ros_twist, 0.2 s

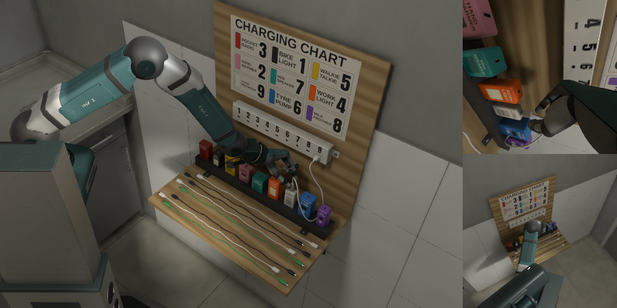R 164 -662 994, -40 -54 -74, 78 -62 3, 8, tips 15 30 124, 15 63 126, 6 44 74. Base. Camera -812 -488 1989, 74 0 -67, 0 -100 0

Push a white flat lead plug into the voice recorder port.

twist: {linear: {x: -0.005, y: 0.000, z: -0.001}, angular: {x: 0.00, y: 0.00, z: 0.00}}
gripper: {position: 0.003}
thumb: {thumb_x: -0.001, thumb_y: 0.023, thumb_z: 0.000}
index: {index_x: 0.001, index_y: -0.025, index_z: 0.000}
middle: {middle_x: 0.000, middle_y: 0.000, middle_z: 0.000}
cmd_vel: {linear: {x: 0.000, y: 0.000}, angular: {z: 0.00}}
